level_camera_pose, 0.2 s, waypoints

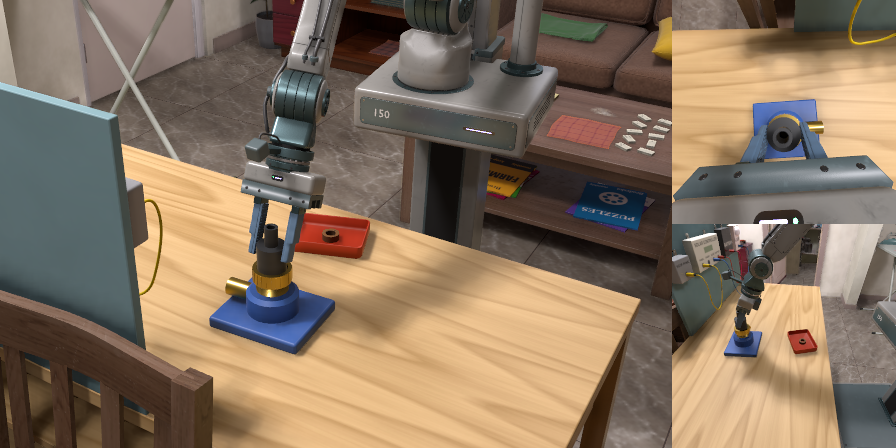R -84 663 1072, -18 91 -37, -90 0 43, 43. Base. Camera 787, 1 50 87, 100 -1 0
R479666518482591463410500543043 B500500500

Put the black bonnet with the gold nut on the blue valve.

R479667518482591463410500544037
